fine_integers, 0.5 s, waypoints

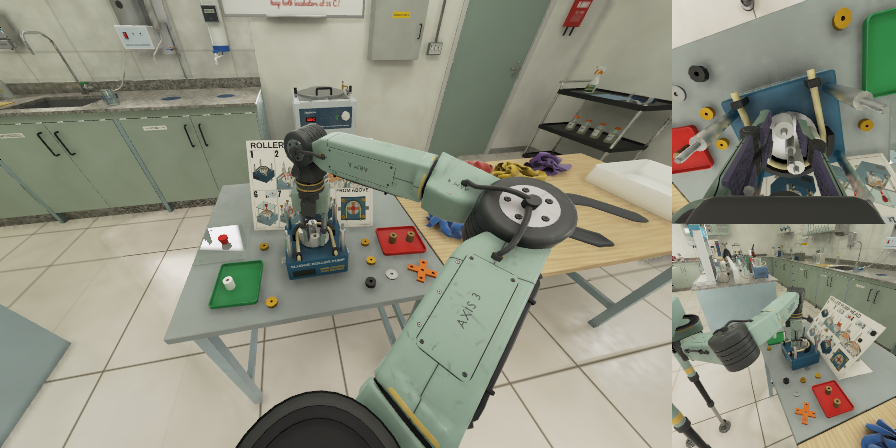R 686 -36 898, 0 0 -100, 27 96 0, 31. Base. Camera 240 -15 1312, 75 -13 -65, -18 -98 0
68575,-3607,89755,-4299,-31080,58,3149,0,0,0

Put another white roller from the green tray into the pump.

68279,-1896,95717,-4297,-31089,60,3850,-5,-8,0
